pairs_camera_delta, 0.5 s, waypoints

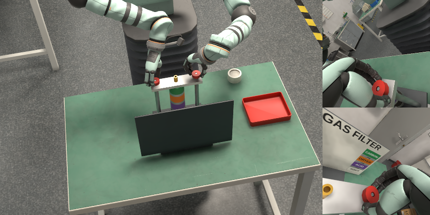R -23 -98 1769, 8 66 74, -45 69 -57, 29, tips 13 18 104, 18 60 105, 4 60 105. L 127 -124 1778, 8 66 75, 86 34 -39, 29, tips 12 -18 104, 18 -60 105, 4 -60 105. Base. Camera 1479, -8 -66 -75

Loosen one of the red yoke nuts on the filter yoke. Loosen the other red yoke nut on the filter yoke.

R: position x=+0 y=+2 z=+2 rotation rx=+0.0 ry=+0.0 rz=-0.1 grip=-22 thumb thumb_x=+2 thumb_y=+23 thumb_z=-7 index index_x=-1 index_y=-17 index_z=-5 middle middle_x=+0 middle_y=-9 middle_z=-3 | L: position x=+0 y=+1 z=+1 rotation rx=-0.1 ry=-0.1 rz=-0.1 grip=-22 thumb thumb_x=+3 thumb_y=-31 thumb_z=-11 index index_x=-1 index_y=+22 index_z=-7 middle middle_x=+0 middle_y=+12 middle_z=-4 | base forward=+0 left=+0 turn_left=+0.0
